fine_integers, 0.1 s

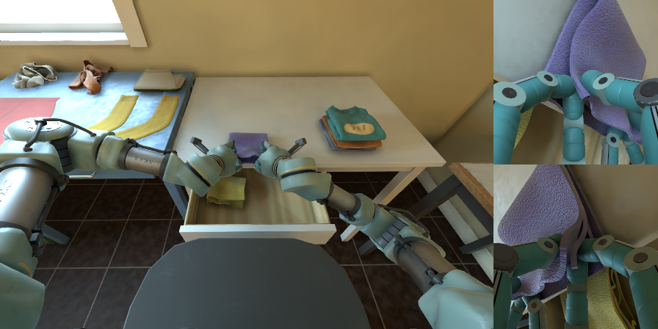R 549 -55 825, 78 24 -57, -55 -16 -82, 4, tips 0 -14 146, 6 4 144, -6 5 144. L 550 46 827, 78 -25 -57, 55 -17 82, 3, tips 0 14 145, 6 -5 143, -5 -5 142. Base. Head 0 49. Camera 104 0 1296, 66 0 -75, 0 -100 0
54908,-5463,82532,-18248,13581,-7053,435,0,-1433,14625,632,448,14367,-645,546,14366,54978,4584,82731,18311,13434,6980,286,0,1357,14505,615,-462,14273,-474,-519,14217,0,0,0,14,8502

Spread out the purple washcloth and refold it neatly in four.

54604,-5463,82036,-18240,13573,-7062,0,0,-149,13983,-358,-233,13739,348,-245,13668,54677,4594,82089,18308,13434,6982,0,0,410,14045,-268,108,13690,220,121,13722,18,-4,1,-14,8498
